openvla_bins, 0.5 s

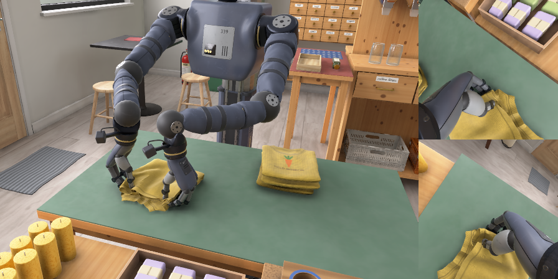R -238 135 1015, 39 90 19, -80 23 55, 8, tips 15 37 124, 21 60 125, 4 60 125, -13 56 122, -27 57 109. L -110 166 958, -44 69 57, -77 -62 16, 9, tips 15 -35 124, 21 -58 125, 4 -60 125, -13 -55 122, -28 -57 109. Base. Camera 583, 3 -90 -43

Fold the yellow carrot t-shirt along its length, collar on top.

122 125 130 136 122 142 68 128 119 128 128 135 128 128 135 128 128 138 128 127 135 128 134 129 125 119 134 115 68 128 136 129 128 120 128 128 122 128 128 119 129 128 121 128 128 128 128
